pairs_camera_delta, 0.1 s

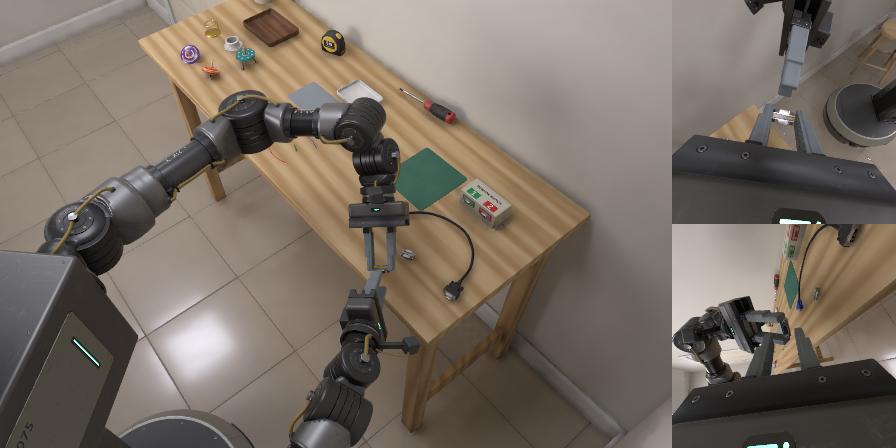R 80 114 1045, 26 -59 76, 24 81 54, 30. L 88 79 1077, 4 100 1, -94 4 35, 30. Camera 1049, -6 -60 -79

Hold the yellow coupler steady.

R: position x=+2 y=-5 z=+8 | L: position x=+0 y=+0 z=+0 grip=-28
